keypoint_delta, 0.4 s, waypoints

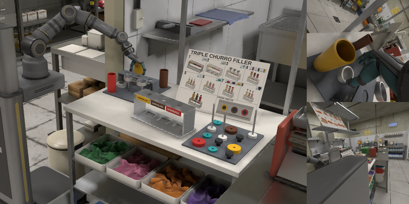R -63 820 2206, -5 99 -15, 92 -1 -39, 60, tips 13 3 105, 18 75 105, 3 76 105. Base. Camera 890, 1 41 91, 100 -3 0

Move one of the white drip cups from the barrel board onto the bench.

R498542502509497476478499497t500510500i500488500m500490500 B500500500
